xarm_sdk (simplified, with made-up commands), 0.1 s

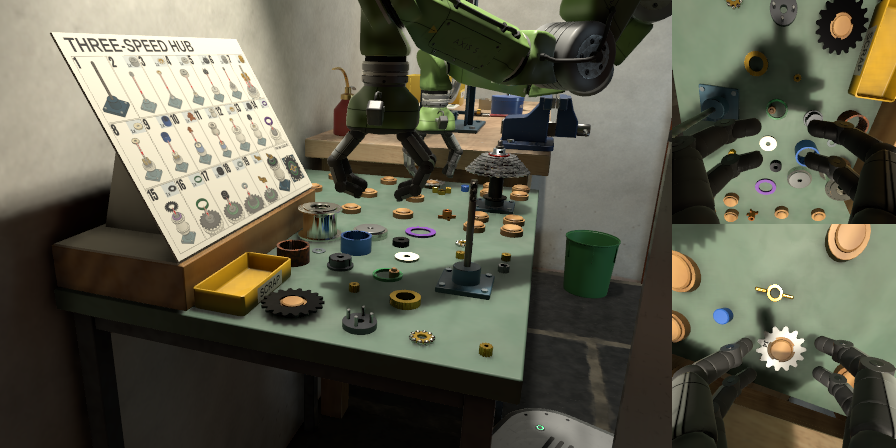R 453 -66 839, 0 0 -100, 67 74 0, 64, tips 19 -40 147, 18 40 146, -18 40 146, -18 -40 146. L 204 455 918, 1 -1 -100, 88 48 0, 42, tips 18 29 131, 18 -29 131, -18 -29 131, -18 29 130. Base. Camera -244 1046 1111, 64 -71 -30, -74 -67 1
right.set_servo_cartesian([453.3, -66.1, 839.3, -179.9, -0.1, 137.8])
right.set_gripper_position(431)
right.move_thumb(18.5, -40.0, 146.7)
right.move_index(18.4, 39.9, 146.4)
right.move_middle(-18.4, 39.8, 146.4)
right.move_ring(-18.4, -39.9, 146.4)
left.set_servo_cartesian([204.2, 455.2, 918.4, 179.7, 0.5, 118.6])
left.set_gripper_position(281)
left.move_thumb(18.3, 28.9, 130.5)
left.move_index(18.4, -28.8, 130.6)
left.move_middle(-18.4, -28.8, 130.5)
left.move_ring(-18.4, 29.0, 130.3)
base.move(0.0, 0.0, 0.0)

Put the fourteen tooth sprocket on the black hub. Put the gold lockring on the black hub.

right.set_servo_cartesian([453.6, -65.9, 839.1, -179.9, -0.1, 137.8])
right.set_gripper_position(434)
right.move_thumb(18.5, -40.2, 146.7)
right.move_index(18.4, 40.2, 146.4)
right.move_middle(-18.4, 40.2, 146.4)
right.move_ring(-18.4, -40.0, 146.5)
left.set_servo_cartesian([157.3, 478.4, 909.8, 180.0, 0.1, 119.0])
left.set_gripper_position(283)
left.move_index(18.4, -29.7, 130.5)
left.move_middle(-18.4, -29.4, 130.4)
left.move_ring(-18.4, 28.3, 130.2)
base.move(-0.1, 0.0, 0.0)
